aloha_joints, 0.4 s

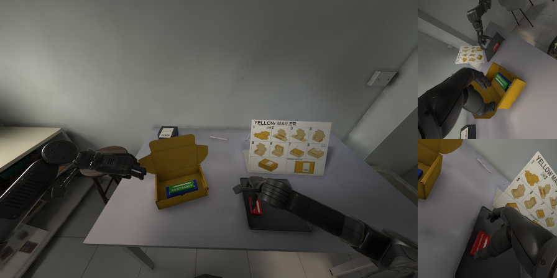R joints 9 55 -27 135 17 -88 69, 365 -286 84, 1 0 -100, 94 -35 1, 85, tips 15 -4 125, 24 97 125, 6 96 126, -10 40 66, -21 39 60. L joints 52 43 -38 91 99 -79 -77, 495 167 193, 29 -23 -93, 26 95 -16, 39, tips 14 -20 124, 24 -74 125, 6 -74 125, -10 -40 66, -22 -39 59. Torso joints 290. Base. Head -15 36. Camera 97 -22 644, 76 -20 -61, -25 -97 1
[0.902, 0.745, -0.656, 1.595, 1.735, -1.378, -1.351, 0.40, 0.014, -0.020, 0.124, 0.024, -0.074, 0.125, 0.006, -0.074, 0.125, -0.010, -0.040, 0.066, -0.022, -0.039, 0.059, 0.152, 0.967, -0.476, 2.355, 0.303, -1.541, 1.197, 0.89, 0.015, -0.004, 0.125, 0.024, 0.097, 0.125, 0.006, 0.096, 0.126, -0.010, 0.040, 0.066, -0.021, 0.039, 0.060, 0.290, 0.000, 0.000, 0.000, -0.254, 0.621]

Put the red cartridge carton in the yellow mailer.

[0.904, 0.746, -0.656, 1.597, 1.735, -1.379, -1.348, 0.40, 0.015, -0.020, 0.124, 0.024, -0.074, 0.125, 0.006, -0.074, 0.125, -0.010, -0.040, 0.066, -0.022, -0.039, 0.059, 0.005, 1.085, -0.435, 2.339, 0.286, -1.387, 1.271, 0.88, 0.015, -0.003, 0.125, 0.024, 0.097, 0.126, 0.006, 0.097, 0.126, -0.010, 0.040, 0.066, -0.021, 0.039, 0.060, 0.290, 0.000, 0.000, 0.000, -0.254, 0.621]
